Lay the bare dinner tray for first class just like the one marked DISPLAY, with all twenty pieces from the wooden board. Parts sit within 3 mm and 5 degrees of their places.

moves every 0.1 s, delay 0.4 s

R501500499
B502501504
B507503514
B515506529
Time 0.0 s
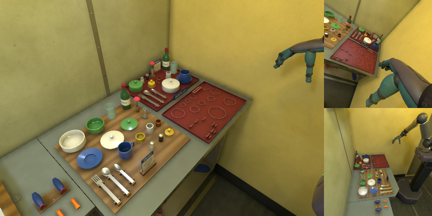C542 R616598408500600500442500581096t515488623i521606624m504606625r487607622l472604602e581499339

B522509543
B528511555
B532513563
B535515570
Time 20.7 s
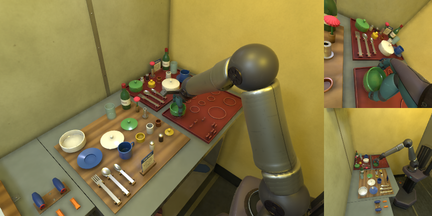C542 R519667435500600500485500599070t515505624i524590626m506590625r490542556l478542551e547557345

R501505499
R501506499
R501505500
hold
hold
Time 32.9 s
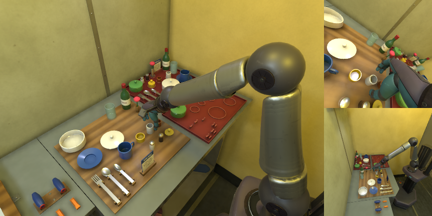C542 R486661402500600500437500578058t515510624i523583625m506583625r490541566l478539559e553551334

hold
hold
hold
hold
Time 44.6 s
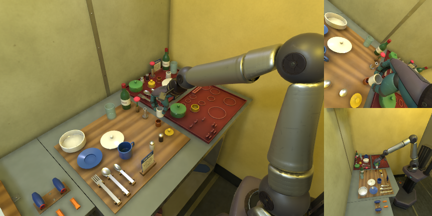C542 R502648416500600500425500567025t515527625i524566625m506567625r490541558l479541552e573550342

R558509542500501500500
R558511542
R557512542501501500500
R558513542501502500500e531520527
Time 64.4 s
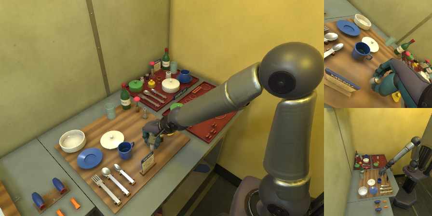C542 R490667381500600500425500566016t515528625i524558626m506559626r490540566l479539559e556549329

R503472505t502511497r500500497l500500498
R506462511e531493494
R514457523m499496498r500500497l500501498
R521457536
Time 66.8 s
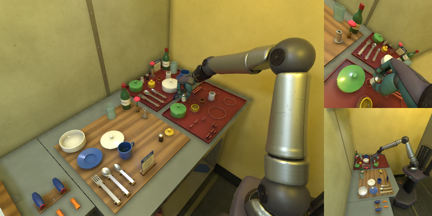C542 R527661451500600499427501568014t514530625i525558626m506559625r490543556l478542551e580563366

hold
hold
hold
R500499498t502512497m500496499
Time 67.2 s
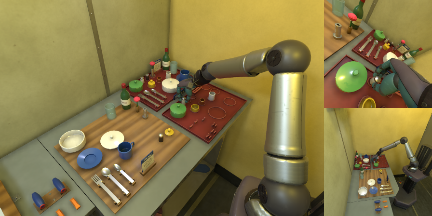C542 R527666451500600500427501569014t514530625i525558626m506560625r490543556l478542550e580565369

Rm500495498
hold
R500498498t503513496
hold
Rt502511497m499497499
hold
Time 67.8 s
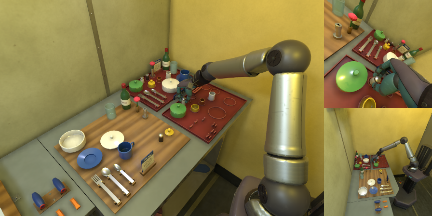C542 R527666451500600500427501569014t514530625i525558626m507559626r490543556l478542550e580565368

hold
R501501500500500502500
R501502501500500504500
R501504501
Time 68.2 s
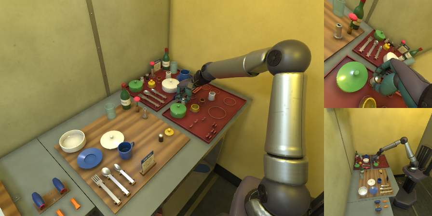C542 R527666451500600500427501569014t515530624i525559626m506559625r490543556l478542550e580565368

R501505500
R500505499t502512497m500496498
R501505499
Rt502513497i498491497
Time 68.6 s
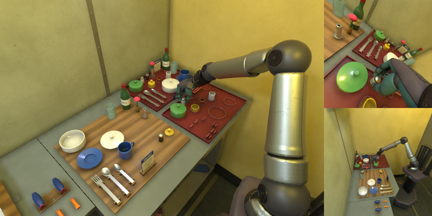C542 R527666451499600500427499569014t515530624i525559626m506559625r490543556l478542550e581565369

hold
hold
Rt501507499i499496499m500498500
Rt500499500i499500500m500499500
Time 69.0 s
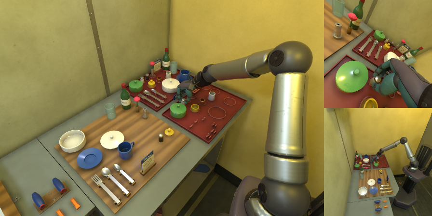C542 R527668451497600500427498569014t515530624i525559626m506559625r490543556l478542550e583566370

Rt500498500i500502500m500502500
Rt500496500i500504500m500504500
Rt500491499i500514499m500512499r500499502l500499501
Rt500489500i499516499m500514500r500496504l501498505
Rt501494500i499511499m500510500r500499505l501499504
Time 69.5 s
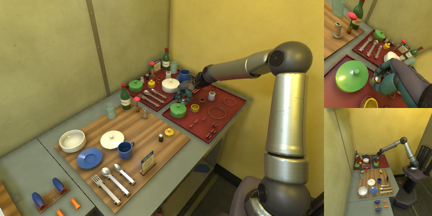C542 R527668451497600500427498569016t514528625i525559626m506560626r490543556l478542550e583567370

Rt501499500i499503500r500499503l501498504
Rr500501504l501499504
Rt500501500r500501504l500499504
R500495498r500501503
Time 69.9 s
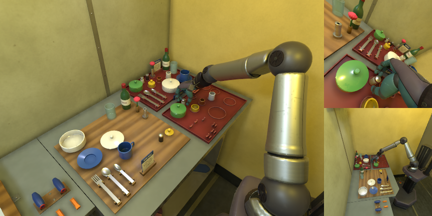C542 R527669451497600499427498569039t514519624i524574625m506573625r490540559l478540553e583567370

R500488498r500500502
R497480491
R492471481r500499501l501500501
R485470466
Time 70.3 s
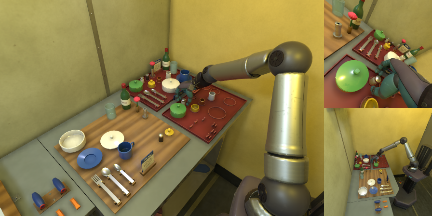C542 R527669451497600499427498569040t515519624i524575626m506575625r490541564l478539558e583567370

R478474451500499499500r500499501
R472481440
R469488434500499499500
R468493431500499499500
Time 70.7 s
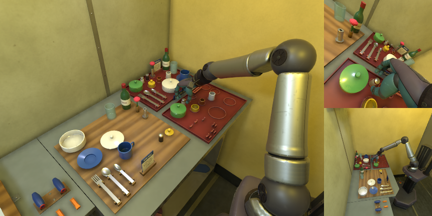C542 R525663448497600500427498569040t515519625i524575626m506575625r490541565l479539560e582564367

R468497430500498499500
R468499430
R468501430500498499500
R470503434
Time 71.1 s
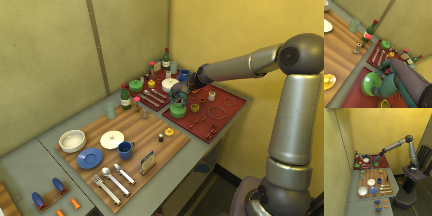C542 R517657430498600500427499568040t515519625i524575626m506575625r490540566l479539560e578555354

R473505440500499499500
R479508452
R486510466
R492509480
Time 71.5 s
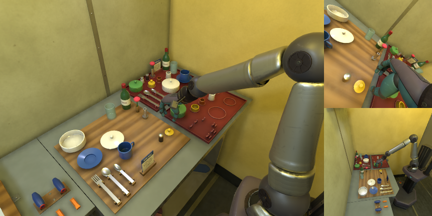C542 R505657405499600500425499567040t515519625i524575626m506575625r490540566l479539560e572548338

hold
hold
hold
hold
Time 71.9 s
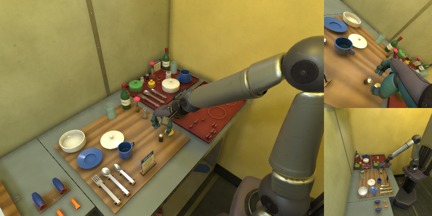C542 R500659393500600500425500566040t515519625i524575626m506575625r490540566l479539560e568547332

hold
hold
hold
R501500501
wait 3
R501508500t500505500i500494500m500495500
R501516500
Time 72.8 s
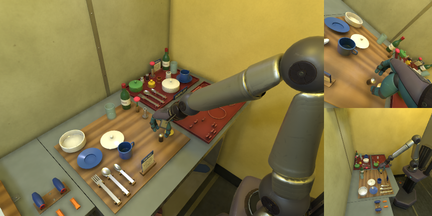C542 R499660391500600500425500566040t515519625i524575626m506575625r490540566l479539560e567547331

R501520500t500505500i500494500m500495500
R500518500t500505500i500494500m500495500
R500512500t500504500i500494500m500495500
Rt500505500i500494500m500495500
Rt500505500i500494500m500495500
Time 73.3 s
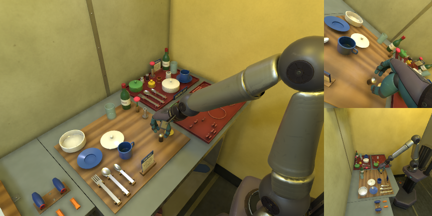C542 R499663392500600500425500566033t515523625i524570626m506571625r490540566l479539560e566548333

Rt500505500i500494500m500495500
Rt500499500i500499500m500495500
Rm500495500
Rt500504499i499496499m501500500
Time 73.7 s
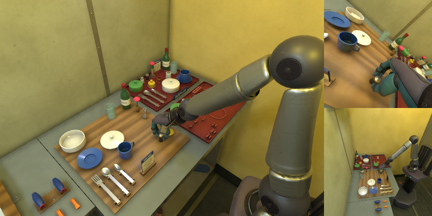C542 R499667392500600500425500566021t515528625i524563626m506565625r490540566l479539560e564549337

Rt500510498i499493498m500499499r500500499l500501499
Rt501514497i499492498m500497498r500500497l500500497
R501499500l501500497
R501493500r500500497l501500497
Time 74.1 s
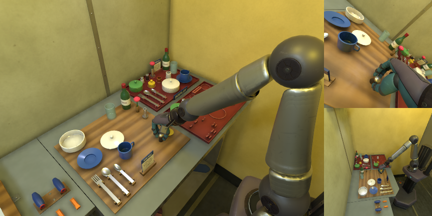C542 R499667392500600500425500566017t515528625i524561626m506559626r490540566l479539560e564549337

R502486502m500496498r500500497l501501497
R506475509r500500497
R511468519
R518466533i498492497r500500497l500500498
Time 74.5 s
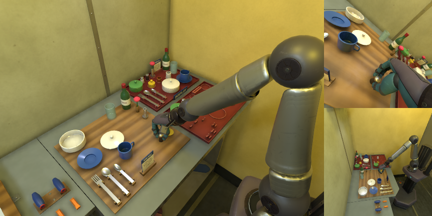C542 R499667392500600500425500566015t515530625i524560626m506560625r490540564l479539557e564549337

R525470545t502512496l500500498
R530475555t502513496r499501497l500500498
R533480561500501500500l500501498
R534485563i498491497m500495498
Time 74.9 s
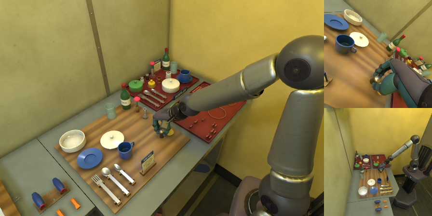C542 R500661394500600500425500566014t515530625i525560626m506560625r491540560l479540555e567548334

R535489564r500501499l500501499
R535492563501501501500t503514496r500502499
R536494564t503515496l500501500
R536498564i498490497
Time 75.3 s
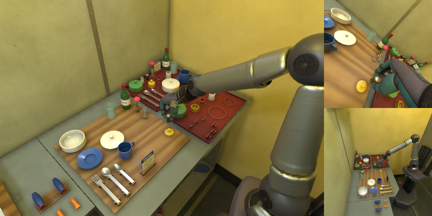C542 R508653410500600500425500566014t515530624i524560626m506560625r490541557l479540552e574548338

R535502563501501500500
R534511561
R532520557
R526531546
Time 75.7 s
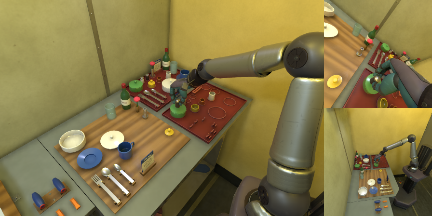C542 R519650430499600500426499567014t515530625i524560626m507560625r490542556l478541551e578552348

R518538532
R510536517
R505529507
R502518502
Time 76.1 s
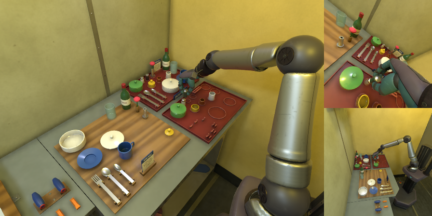C542 R529652451499600500426499568014t516531625i524560626m507560625r490542556l478542551e581560362

hold
R500502499500501500500
hold
hold
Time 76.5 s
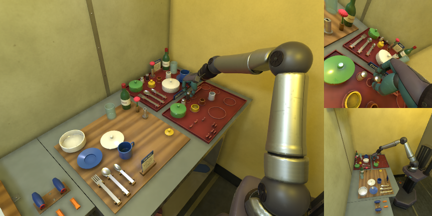C542 R534664459499600501426499568014t516531625i524560626m507560625r490542556l478542551e584568371

hold
R501499499
hold
hold
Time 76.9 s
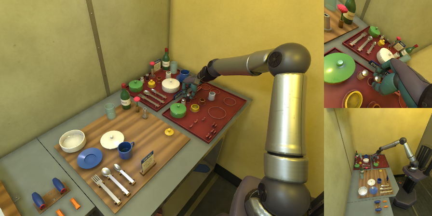C542 R534666459499600501427499568014t516531625i524560626m507560625r490542556l478542551e584569372

R501499498
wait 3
R501500499
R501501499500500501500
R501503499
R501505499
R500505499
R500504499
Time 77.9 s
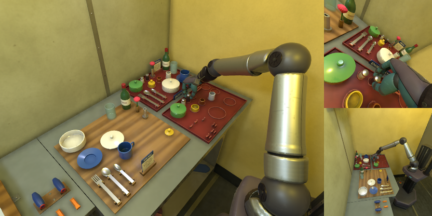C542 R534666459499600501427499568014t516531625i524560626m507560625r490542556l478542551e584568372

R500503499
hold
hold
R500500499t501511497i499492497m499496498
